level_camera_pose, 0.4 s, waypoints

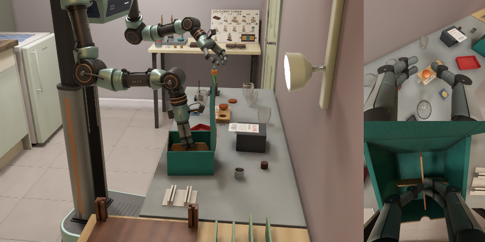R 15 635 1274, 20 98 -9, -3 -8 -100, 0, tips 0 -10 145, 12 6 146, -12 6 146. L 170 481 1792, 55 62 -56, -71 0 -71, 26, tips 0 22 145, 12 -21 147, -12 -21 147. Base. Camera 1521, 0 40 92, 100 1 0
R504659569520598491497492400000t500500500i500500500m500500500 L542620698555562444429500429026t500500500i500500500m500500500 B500500500

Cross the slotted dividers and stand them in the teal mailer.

R504653569519598492497492400008t500496500i500506500m500506500 L542620698555562444429499429025i500501500
